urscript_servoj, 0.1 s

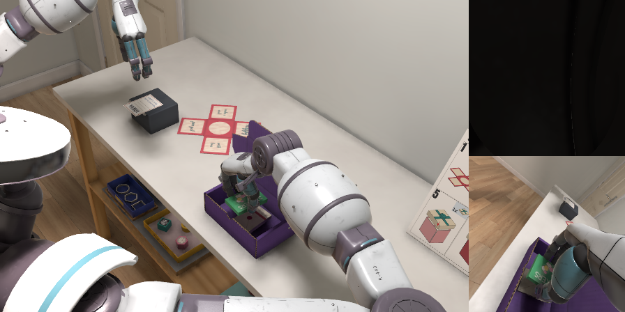R joints 125 66 -86 125 94 -56 -13, 621 -171 107, 8 -4 -100, 37 93 0, 53, tips 22 20 153, 30 94 154, 6 93 155. L joints 129 44 -64 86 128 -106 -63, 694 199 335, 1 0 -100, 51 86 1, 76, tips 22 -10 154, 30 -106 154, 6 -106 155. Torso joints 299. Base. Camera -191 -644 1034, 65 40 -64, 52 -85 0
servoj([2.1789, 1.1596, -1.5038, 2.1774, 1.6482, -0.9769, -0.2185]) # right
rq_move(142) # right
set_thumb([0.022, 0.020, 0.153]) # right
set_index([0.030, 0.094, 0.154]) # right
set_middle([0.006, 0.093, 0.155]) # right
servoj([2.2527, 0.7696, -1.1196, 1.4941, 2.2359, -1.8498, -1.1073]) # left
rq_move(92) # left
set_thumb([0.022, -0.010, 0.154]) # left
set_index([0.030, -0.106, 0.154]) # left
set_middle([0.006, -0.106, 0.155]) # left
set_torso([0.299])
set_base([0.000, 0.000, 0.0000])

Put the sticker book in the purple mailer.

servoj([2.1374, 1.1480, -1.5153, 2.1416, 1.6159, -0.9420, -0.2385]) # right
rq_move(174) # right
set_thumb([0.021, 0.034, 0.151]) # right
set_index([0.029, 0.088, 0.153]) # right
set_middle([0.006, 0.084, 0.152]) # right
servoj([2.2525, 0.7691, -1.1199, 1.4927, 2.2356, -1.8501, -1.1081]) # left
rq_move(91) # left
set_thumb([0.022, -0.009, 0.154]) # left
set_index([0.030, -0.107, 0.154]) # left
set_base([0.000, 0.000, -0.0001])
